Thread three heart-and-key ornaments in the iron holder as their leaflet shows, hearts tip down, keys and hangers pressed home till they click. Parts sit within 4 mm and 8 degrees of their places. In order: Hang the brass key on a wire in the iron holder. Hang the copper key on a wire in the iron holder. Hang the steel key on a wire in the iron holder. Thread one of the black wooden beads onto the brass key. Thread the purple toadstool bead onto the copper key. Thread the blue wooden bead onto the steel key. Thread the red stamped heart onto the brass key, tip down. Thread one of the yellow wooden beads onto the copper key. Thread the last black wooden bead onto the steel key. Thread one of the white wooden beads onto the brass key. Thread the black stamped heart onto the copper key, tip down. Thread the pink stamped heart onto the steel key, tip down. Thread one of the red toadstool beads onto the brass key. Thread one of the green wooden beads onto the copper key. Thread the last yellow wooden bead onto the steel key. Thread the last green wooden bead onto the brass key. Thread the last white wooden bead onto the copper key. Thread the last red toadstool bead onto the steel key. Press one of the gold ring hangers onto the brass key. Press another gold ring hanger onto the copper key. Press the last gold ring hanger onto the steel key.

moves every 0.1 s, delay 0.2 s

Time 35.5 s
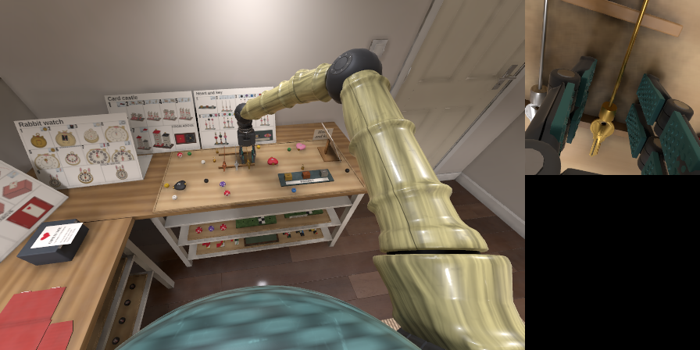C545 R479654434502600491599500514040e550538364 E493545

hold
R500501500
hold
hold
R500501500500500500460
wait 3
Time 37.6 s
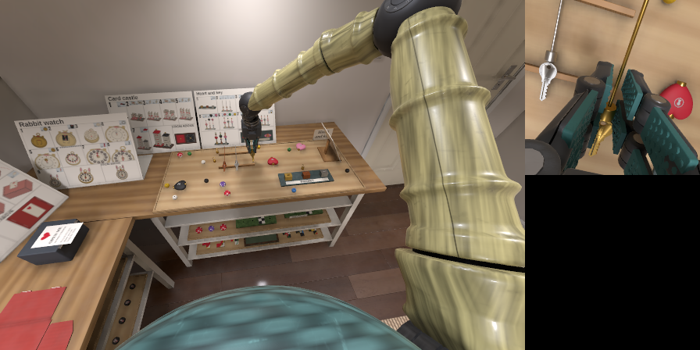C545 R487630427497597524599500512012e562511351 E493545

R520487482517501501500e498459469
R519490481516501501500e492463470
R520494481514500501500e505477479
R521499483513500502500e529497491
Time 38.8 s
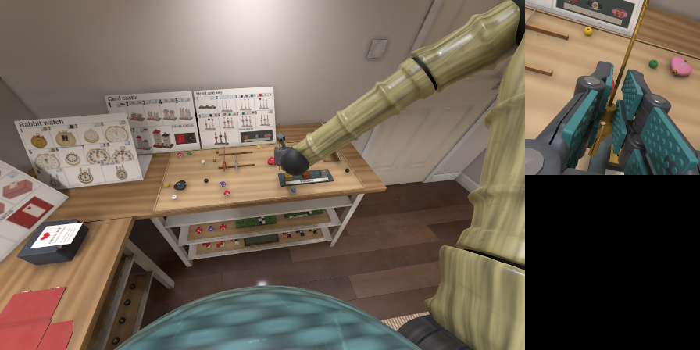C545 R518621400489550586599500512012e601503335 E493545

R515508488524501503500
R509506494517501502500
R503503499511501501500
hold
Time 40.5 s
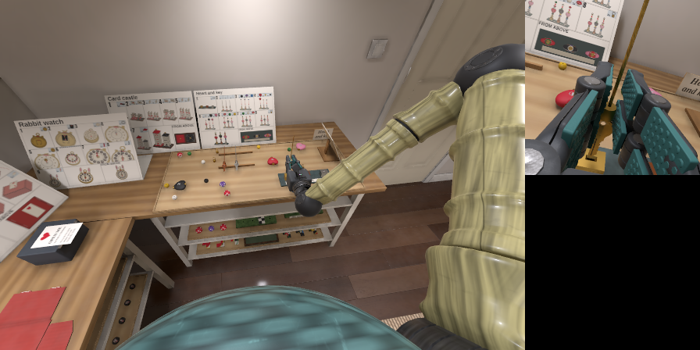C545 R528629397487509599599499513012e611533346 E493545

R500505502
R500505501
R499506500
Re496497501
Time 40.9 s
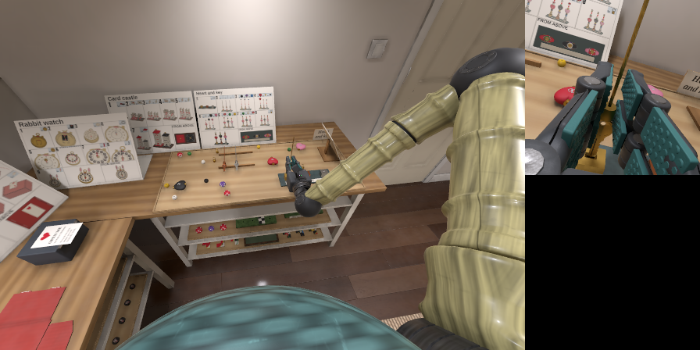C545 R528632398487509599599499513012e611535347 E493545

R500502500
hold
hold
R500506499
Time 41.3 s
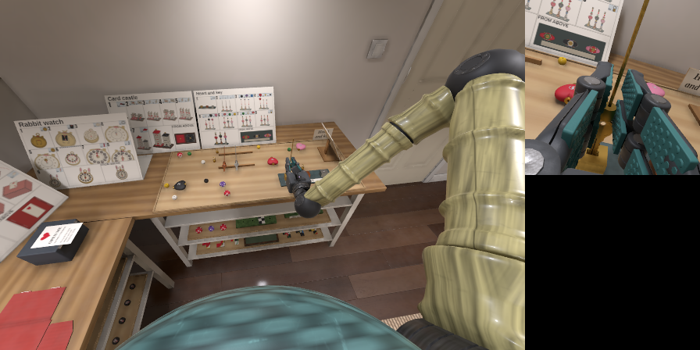C545 R528633398487509599599500513012e610535348 E493545

R500511499
R500514499499500499500
R500515499
R500512499
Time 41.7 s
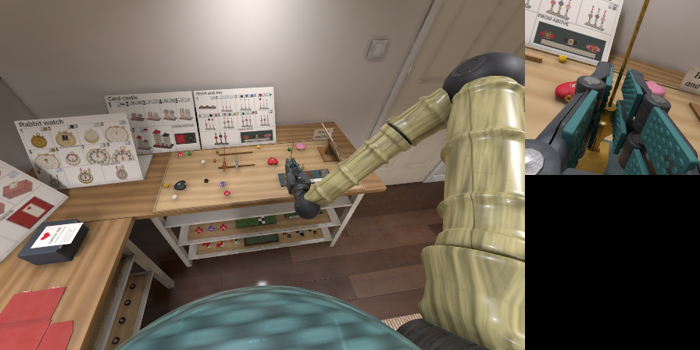C545 R528635398487509599599500513012e609537349 E493545

R500512499
R501512499
hold
hold
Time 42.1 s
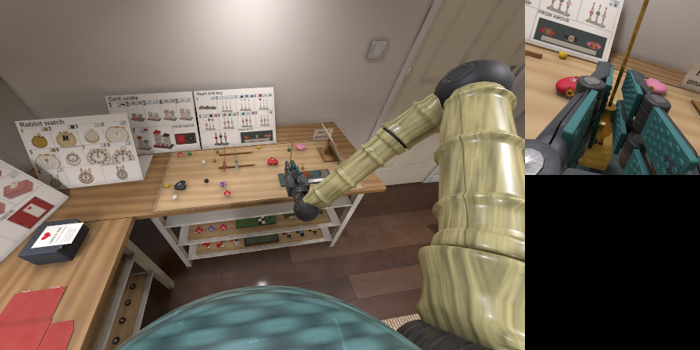C545 R528638399487507599599499513012e608540351 E493545

R501510499
R501505499
R500500499
R500499499
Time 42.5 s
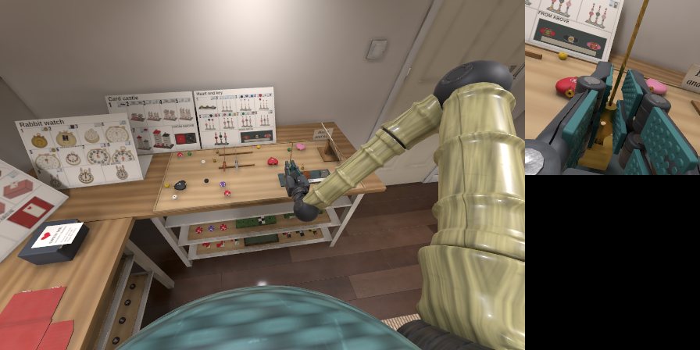C545 R528638399487507599599499513012e608541351 E493545

hold
hold
R500500499
hold
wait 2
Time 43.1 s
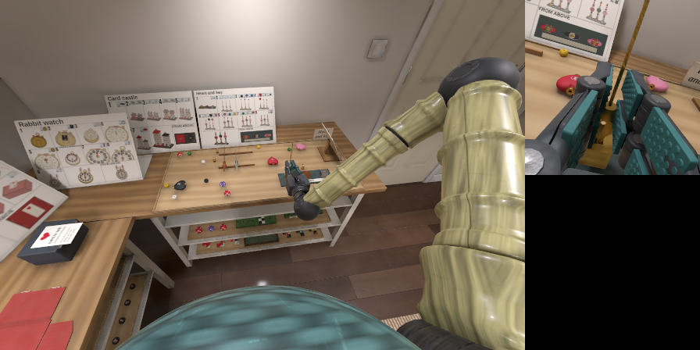C545 R528637398487510599599499513012e609539350 E493545

R500501500
hold
hold
hold
R500501499500500500520
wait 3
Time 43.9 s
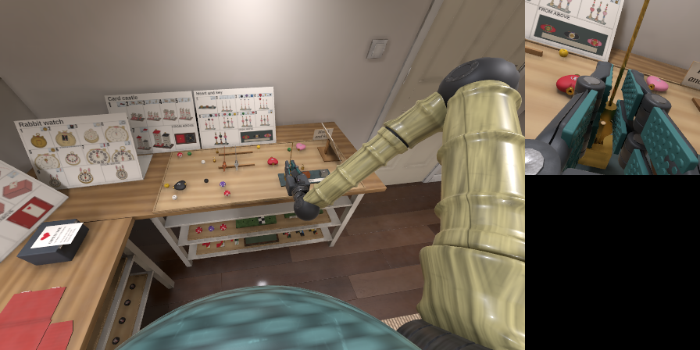C545 R528637398487510599599499513017e609539350 E493545

R500500499
R501498493
R501496485
R501495479500501500500
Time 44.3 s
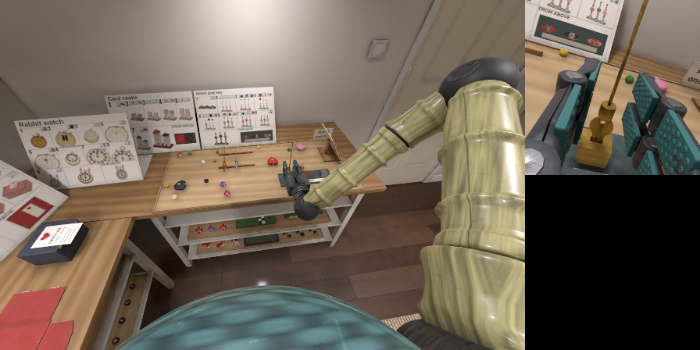C545 R528637398487510599599499513032e609539350 E493545

R497494478498501500500
R482495483493502499500e487488502
R467496491487504499500e475481506
R452495501480504498500
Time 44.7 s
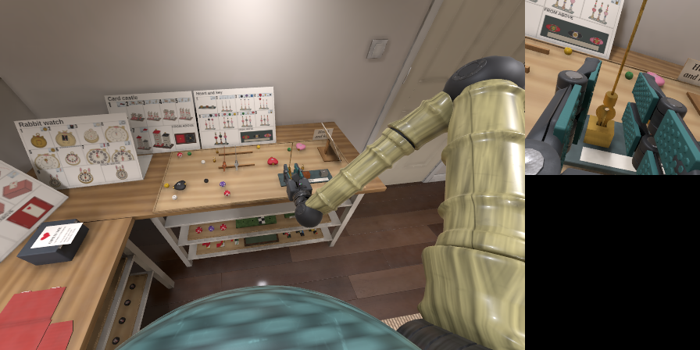C545 R525634388489515598599499512032e608537349 E493545

R445494509475503498508
R444492516472502498500
R445491522471500498500
R449490526472498498500
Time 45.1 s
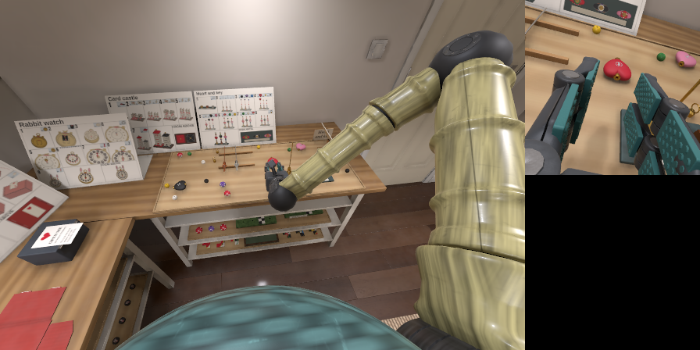C545 R506633391494543590600499507040e598529351 E493545

R453491527474497499500e478479496
R456493529475497499500e488506506
R458496532475497498500e485516512
R458500535475497498500e472517515
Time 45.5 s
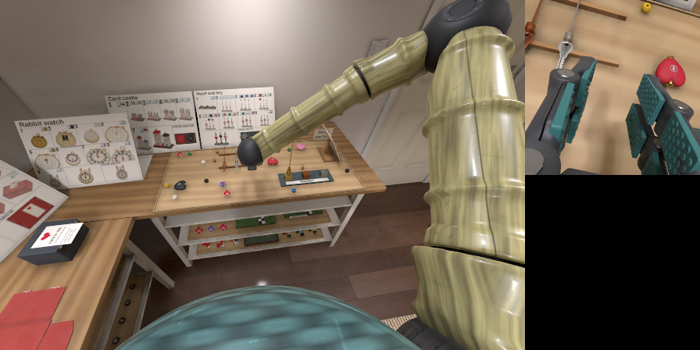C545 R484628402495575566600499509040e585517350 E493545

R455501536475497498500e463523518
R456507535476498498500e458534521
R459514533477499497500e452542521
R464521528478499497500
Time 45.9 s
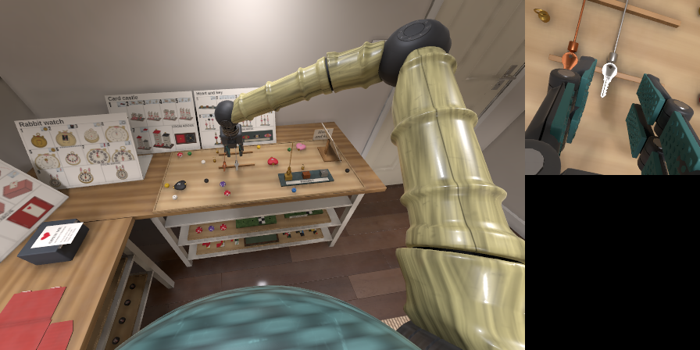C545 R465627417497594533599499513040e573525357 E493545

R468528521479500498500
R478528513482500498500
R490523506488500499500
R497514502494500499500
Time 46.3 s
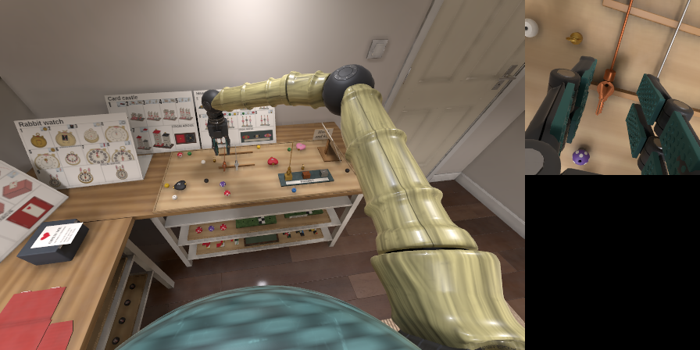C545 R449636428500600499599500514040e550546366 E493545

hold
hold
hold
R504508501501500500482
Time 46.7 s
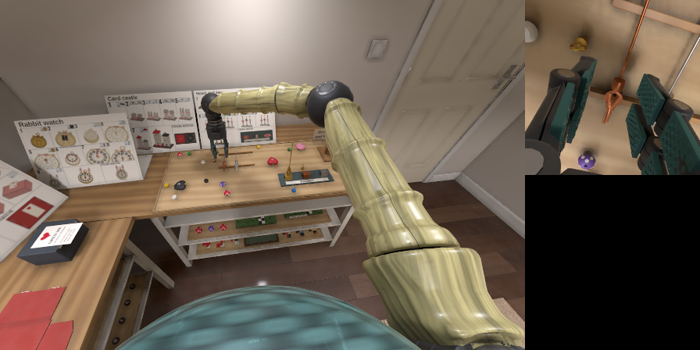C545 R447641429502600491599500514040e542556367 E493545

R507515503
R506523503501501501500
R502526502
R501523500
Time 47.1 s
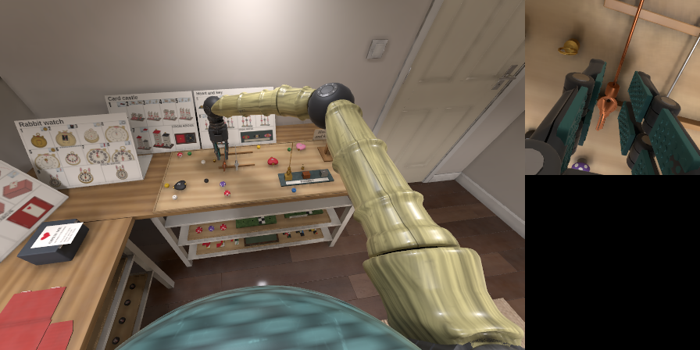C545 R449645430502600492599500514022e543557368 E493545

R500516499
R500507500
R500502500
hold
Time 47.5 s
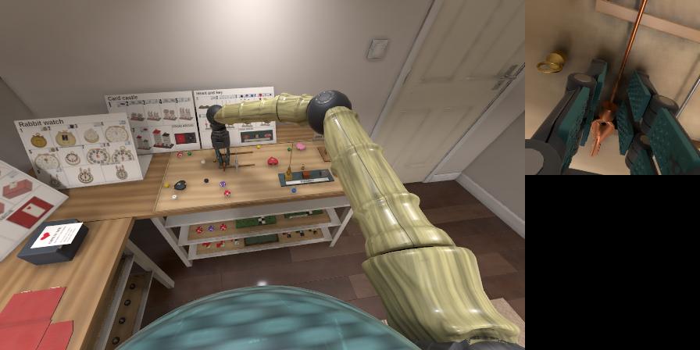C545 R449654430501600492599500513022e543562368 E493545

hold
R500501500500500500478
hold
hold
R500501499
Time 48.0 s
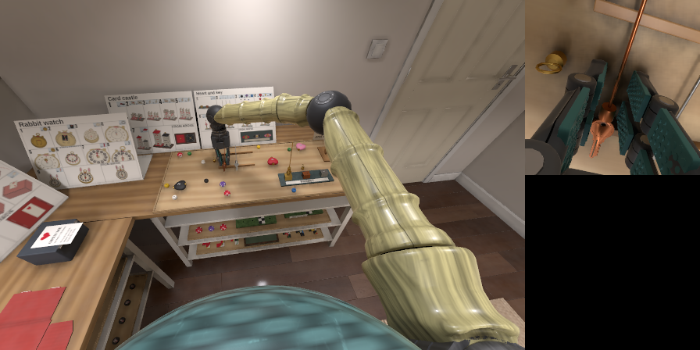C545 R449654430501600492599500513022e543562368 E493545

R500500499
R500494500
R501485500
R504472495498500500500
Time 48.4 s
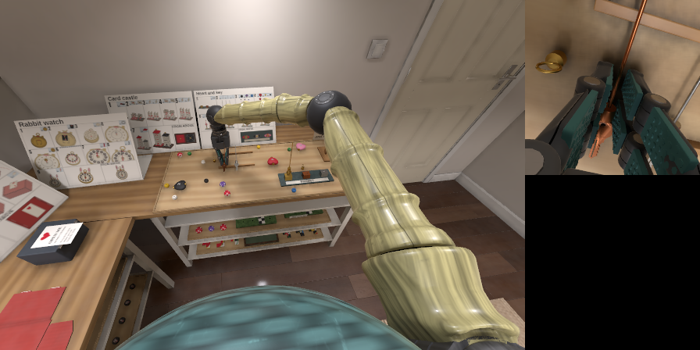C545 R449654430501600492599500513012e543562368 E493545

R508462489497500499500
R516457480
R524456472500499500500
R531458468502499501500
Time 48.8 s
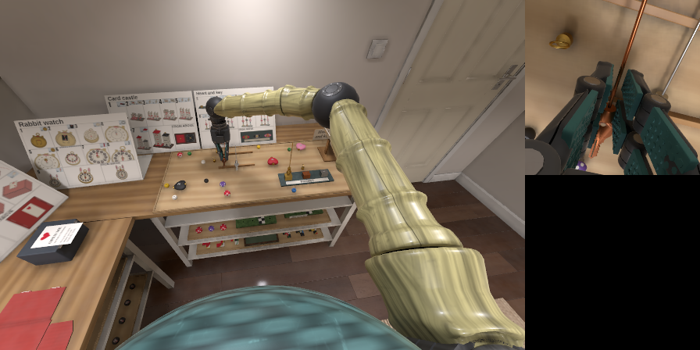C545 R451642428501600490599500513012e547555367 E493545

R534461466504500501500
R536465466505500501500
R539467466506500501500
R543471467508500501500
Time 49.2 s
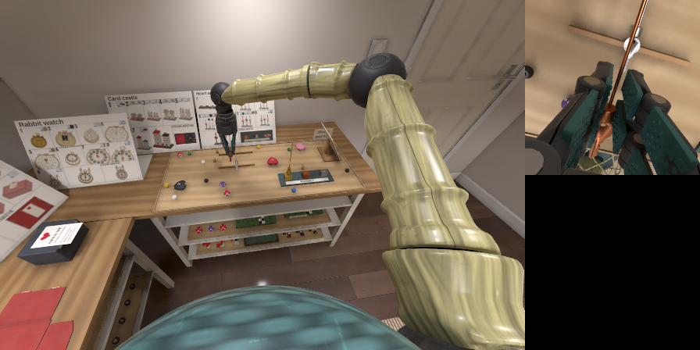C545 R464624414500600495599500514012e567538363 E493545

R545474468510500501500
R548477470511499501500
R551480472513500501500
R554485475516500502500e563487461
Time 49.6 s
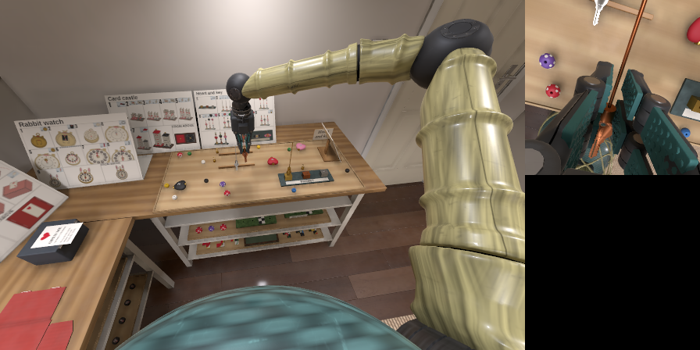C545 R482611400498600509599500514012e591524352 E493545

R557491479518500502500
R559498485521500503500
R559503490523500503500
R553509496524501503500e556518459
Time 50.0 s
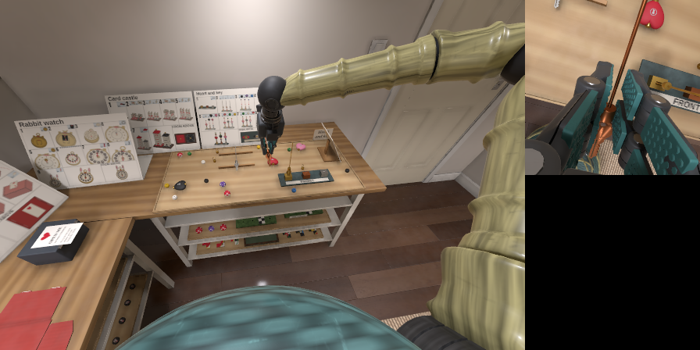C545 R506604389495594532599500515012e619518335 E493545

R548513501525501503500
R541517506524501502500
R535519509524501502500
R530521511524501503500
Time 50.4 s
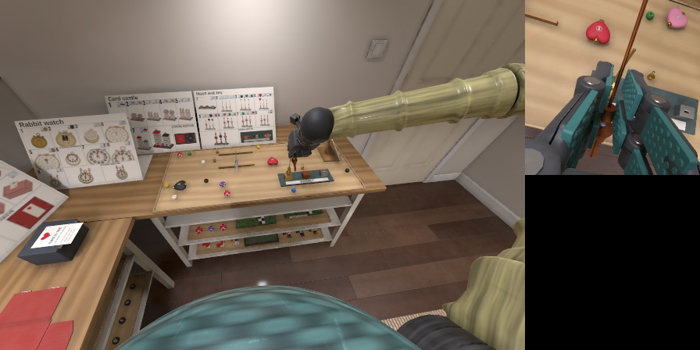C545 R529607387490576564599500515012e644527317 E493545

R524521512523500503500
R520522512523500503500
R516522513523500503500
R512522513524500503500
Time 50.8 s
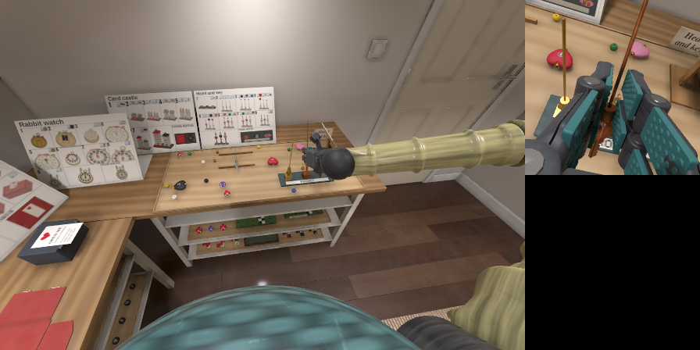C545 R542615392488550586599500514012e658547309 E493545

R508520512522501502500
R504516508516500501500
R500510505509500501500
hold
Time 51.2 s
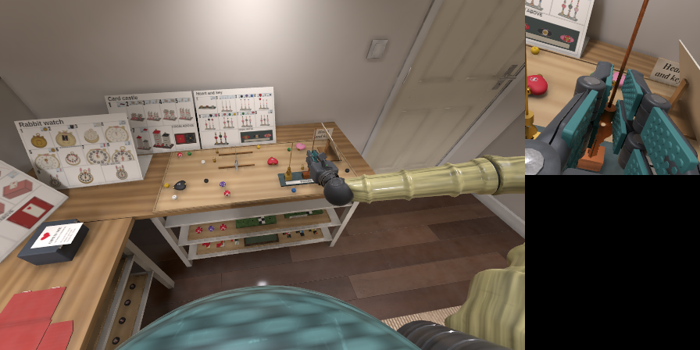C545 R548623397487518598599500513012e660563310 E493545

hold
hold
hold
hold
R499502500
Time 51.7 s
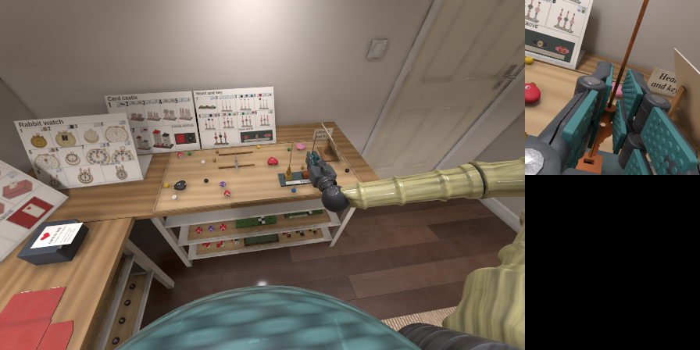C545 R548625398487510599599500513012e659566312 E493545

hold
R499501500
hold
hold
R499506502501499500500
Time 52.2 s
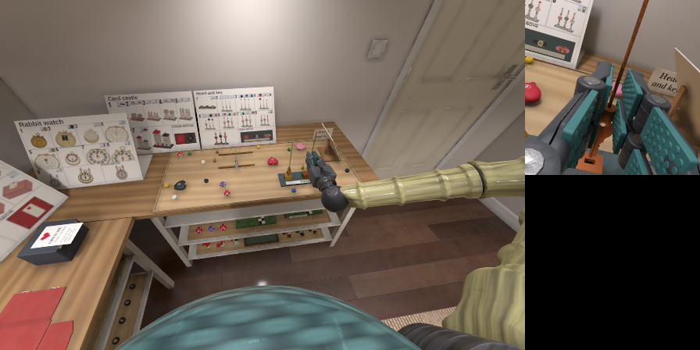C545 R548625398487510599599500513012e659566313 E493545

R499510504
R500511504500499500500
R500509503
R500507502
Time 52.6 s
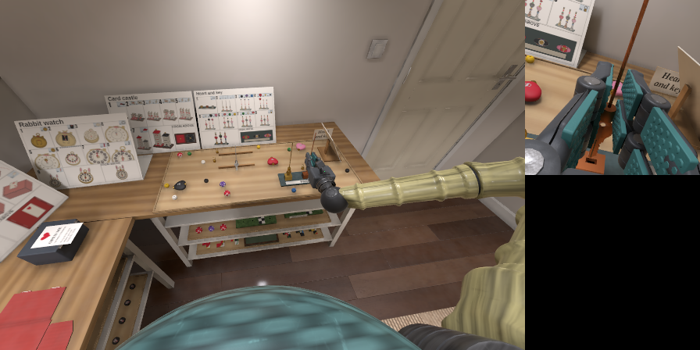C545 R548628400485509598599500515012e658567314 E493545

R500506502
R500505502
R500505502
R500505501
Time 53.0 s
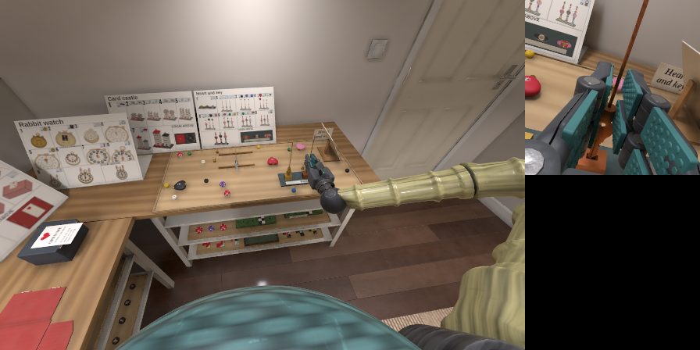C545 R548631401485510598599500515012e657567315 E493545

R500506500
R500507500
hold
hold
